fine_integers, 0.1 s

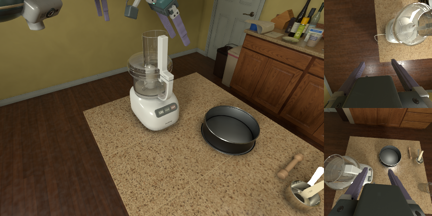R 449 -404 452, 55 0 -84, -2 -100 -1, 61. L 348 -10 446, 0 0 -100, 0 -100 0, 80. Camera 117 -818 629, 42 63 -66, 84 -54 1
44944,-40369,45232,-30029,390,-8967,6120,34809,-1022,44582,31412,11,-6,8000

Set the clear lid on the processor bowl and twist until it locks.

45163,-41511,45232,-30078,399,-8987,6120,34813,-999,44544,31420,17,-10,8000
